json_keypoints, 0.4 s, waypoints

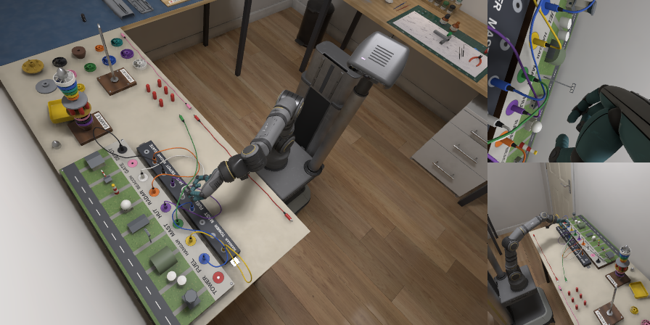R 564 48 151, 40 -74 -54, 88 48 0, 11, tips 14 23 90, 14 56 92, 5 37 62. Base. Camera 805 411 987, -43 -33 -84, -75 65 13
{"arm": {"points": [515.7, 136.9, 216.0, 550.9, 41.1, 151.2, 577.6, 55.9, 151.0], "thumb": [14.3, 23.1, 90.5], "index": [14.4, 55.9, 91.5], "middle": [5.1, 36.7, 62.0]}, "base": [0.0, 0.0, 0.000]}

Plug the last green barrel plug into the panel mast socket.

{"arm": {"points": [457.4, 7.2, 228.3, 465.2, -87.2, 153.2, 493.1, -80.8, 153.6], "thumb": [14.5, 23.9, 89.8], "index": [14.6, 54.5, 92.1], "middle": [5.1, 36.8, 62.2]}}
